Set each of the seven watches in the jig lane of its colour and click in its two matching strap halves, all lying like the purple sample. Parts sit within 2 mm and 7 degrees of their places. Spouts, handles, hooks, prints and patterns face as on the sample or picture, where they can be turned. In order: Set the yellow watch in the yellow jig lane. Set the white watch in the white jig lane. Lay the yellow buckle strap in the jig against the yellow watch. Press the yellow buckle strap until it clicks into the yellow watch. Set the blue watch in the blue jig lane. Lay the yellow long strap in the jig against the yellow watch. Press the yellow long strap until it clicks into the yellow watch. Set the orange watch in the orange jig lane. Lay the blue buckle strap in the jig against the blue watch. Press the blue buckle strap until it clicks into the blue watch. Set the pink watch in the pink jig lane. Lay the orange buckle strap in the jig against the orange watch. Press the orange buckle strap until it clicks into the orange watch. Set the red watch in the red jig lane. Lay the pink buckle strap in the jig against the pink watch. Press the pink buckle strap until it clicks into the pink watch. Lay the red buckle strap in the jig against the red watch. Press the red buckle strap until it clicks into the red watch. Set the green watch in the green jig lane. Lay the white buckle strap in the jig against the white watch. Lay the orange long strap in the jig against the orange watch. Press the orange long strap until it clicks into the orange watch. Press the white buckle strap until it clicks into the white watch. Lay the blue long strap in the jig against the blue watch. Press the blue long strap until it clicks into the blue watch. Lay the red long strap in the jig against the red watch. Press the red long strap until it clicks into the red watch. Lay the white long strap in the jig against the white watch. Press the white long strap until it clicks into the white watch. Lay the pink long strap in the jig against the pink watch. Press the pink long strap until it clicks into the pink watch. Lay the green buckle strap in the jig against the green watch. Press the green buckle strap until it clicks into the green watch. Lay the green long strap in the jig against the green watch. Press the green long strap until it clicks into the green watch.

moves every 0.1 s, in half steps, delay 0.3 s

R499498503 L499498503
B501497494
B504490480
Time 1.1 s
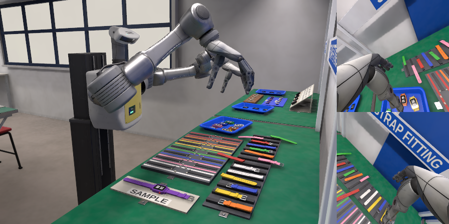C514 R550532463500600500597500474104t509490633i525612635m507613635r489613631e462528426 L584557580500600500403500526104t509510633i525388635m506387635r489387631e551538670

B508481462
L497498491 B511474447
B512470440
B512471442
B510477453
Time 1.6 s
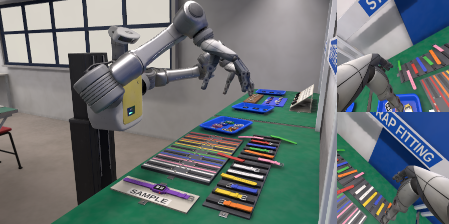C514 R542532450500600499594500467104t509490633i525612635m507613635r489613631e455528421 L585557564500600499406500533104t509510633i525388635m506387635r489387631e557538660

R496494509 B506486470
hold
hold
hold
hold
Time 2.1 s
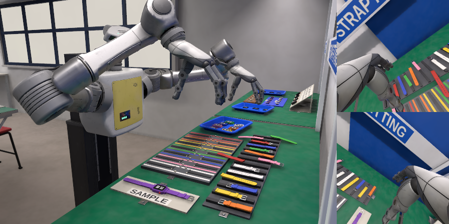C514 R520533418500600501588500452104t509490633i525612635m507613635r489613631e427528405 L581557524500600501412500548104t509510633i525388635m507387635r489387631e570538622

hold
hold
hold
hold
E505502
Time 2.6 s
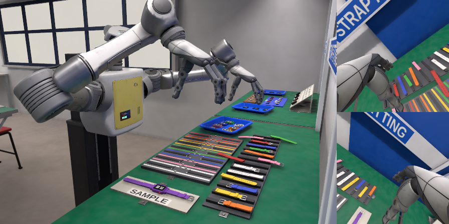C514 R520532419500600500588500452104t509490633i525612635m507613635r489613631e427528405 L581557525500600500412500548104t509510633i525388635m506387635r489387631e570538621

E523509
E546518
E559524
E551521
hold
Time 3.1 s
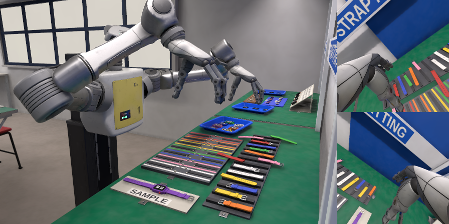C514 R520532420500600500588500452104t509490633i525612635m507613635r489613631e427528405 L581557526500600500412500548104t509510633i525388635m506387635r489387631e570538621

hold
hold
hold
hold
hold
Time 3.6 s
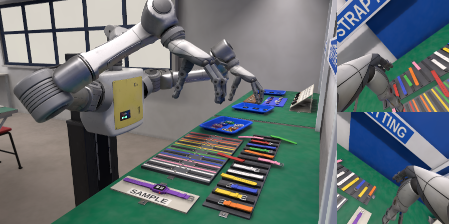C514 R520532420500600500588500452104t509490633i525612635m507613635r489613631e427528405 L581557526500600500412500548104t509510633i525388635m506387635r489387631e570538621

hold
Li499500500m500502500
Li497500500m499521498r499511501
Li494500500m498547484r499545493
Li493500500m500558458r500563468
Lm501541454r501553444
Lm502517467r502524450
hold
Lm500501493r500500492
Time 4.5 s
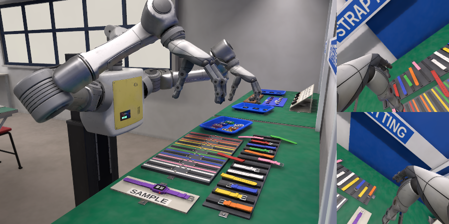C514 R520532420500600500588500452104t509490633i525612635m507613635r489613631e427528405 L581557526500600500412500548082t509510633i519388634m505436617r487433622e570538621

Lr500500498
Lm500500497
Rr499489501
Rr499455493
Ri501500500r500437468
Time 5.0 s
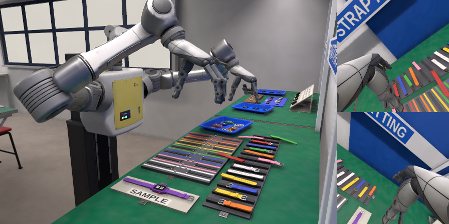C514 R520532420500600500588500452104t509490633i525612635m507613635r489613631e427528405 L581557526500600500412500548073t509510633i517389635m506453581r489457572e570538621

Rr501447444
Rr502476450
hold
Rr500500492
Rr500500498
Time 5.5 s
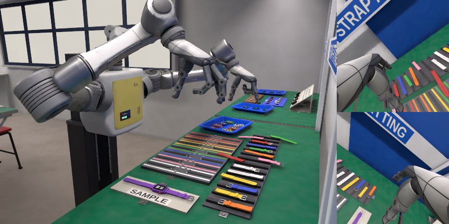C514 R520532420500600500588500452104t509490633i526612635m507613635r488548599e427528405 L581557526500600500412500548073t509510633i517389635m507453581r489457572e570538621

L500498500
L503496497498500499500
L512490492491500497500e499498502
L521484487485500492500e497492509
L530478481480500489500e496488514
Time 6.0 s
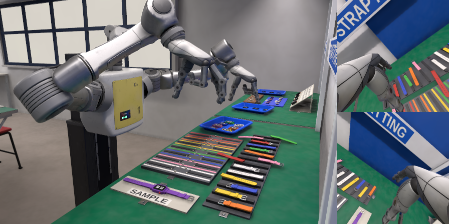C514 R520532420500600500588500452104t509490633i526612635m507613635r489543572e427528405 L582557525500600500412500548073t509510633i517389635m507453581r489457572e570538621

L537470476475502485500e494486521
L544460474471504481500e493486525
L549452475468506476500e490484530
L553444476465510473500e488484537
L552436478464514469500e486482538
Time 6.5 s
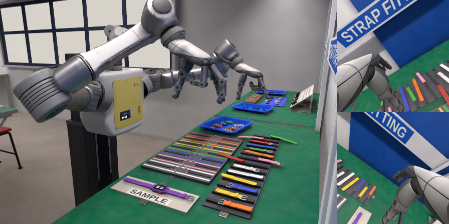C514 R520532420500600500588500452104t509490633i526612635m507613635r489543572e427528405 L589552520509598484413515547073t509510633i517389635m507453581r489457572e569535624

L545430484464520465500e483480541
L537430491470526461500e480480546
L525434499473530460500e478482546
L512442505479536458500e476482547
L496458514488540460500e475482547
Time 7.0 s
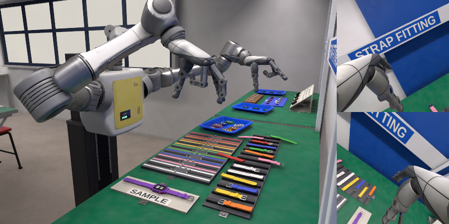C514 R520532420500600500588500452104t509490633i526612635m507613635r489543572e427528405 L603536512529585455428550548073t509510633i517389635m507453581r489457572e566529633

L484480524499544461500e471482550
L473502535507548462500e469484549
L464530548516550468500e467486550
L460554560525550474500
L458578575534548481500e467488543
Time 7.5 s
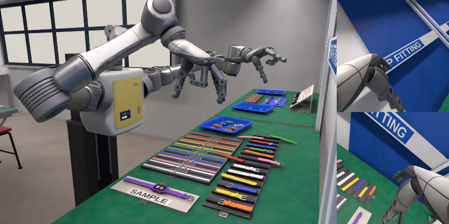C514 R520532420500600500588500452104t509490633i526612635m507613635r489543572e427528405 L604525514537567436469574560073t509510633i517389635m507453581r489457572e559523645

L458592590540544488500e466486539
L458604604546540494500e465486538
L460608616550538500500e467488535
L463606626551534503500
L466598631550528508500
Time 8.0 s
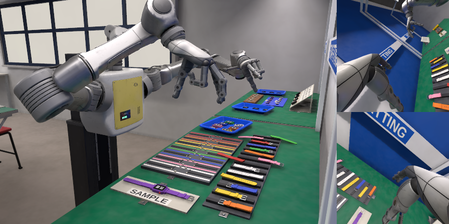C514 R520532420500600500588500452104t509490633i526612635m507613635r489543572e427528405 L594543532525578442511557582073t509510633i517389635m507453581r489457572e550519658

L468588631549524510500
L470576624546520513500
L471562613541514513500
L475548597535510512500
L477534578528508510500
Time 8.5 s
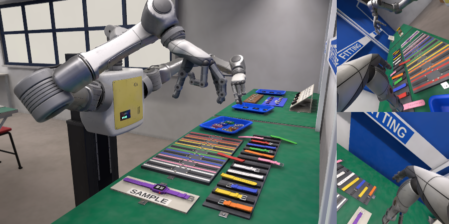C514 R520532420500600500588500452104t509490633i526612635m507613635r489543572e427528405 L584569566511596474533521592073t509510633i517389635m507453581r489457572e540518668

L484524559522506510500
L489512534514504506500
L494504514
hold
hold
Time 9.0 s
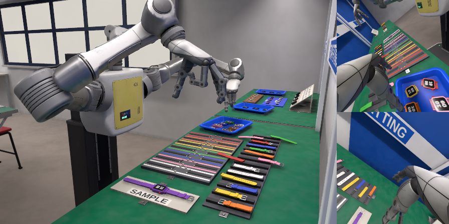C514 R520532420500600500588500452104t509490633i526612635m507613635r489543572e427528405 L579580588501600498538502592073t509510633i517389635m507453581r489457572e535518673

L498498501
hold
hold
hold
L496496499
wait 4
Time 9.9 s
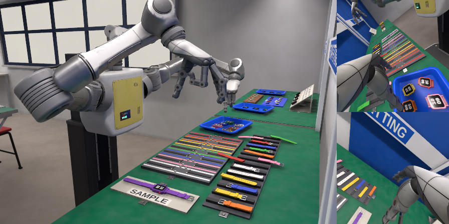C514 R520532420500600500588500452104t509490633i526612635m507613635r489543572e427528405 L579580589500600500539500592073t509510633i517389635m507453581r489457572e535518673

R502500499499498498500
R511500501496496495500
R523500501493492492500e504498501
R534502502490490488500e507494502
R545502505487484485500e509496502
R554502507484480482500e506498500
R562502511480476477500e509498502
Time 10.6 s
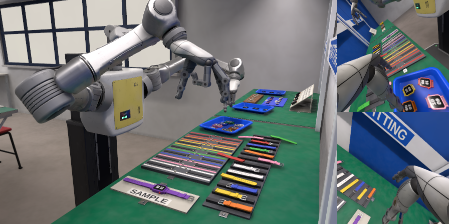C514 R523532420503600498589497455104t509490633i526612635m507613635r489543572e427529405 L578580588500600500539500592073t509510633i517389635m507453581r489457572e535518673

R567502515477470473500e509498502
R571504522471464473500e509498502
R572504531467458472500e509496502
R570504539464454471500e509496502
R564500548461450468500e504494501
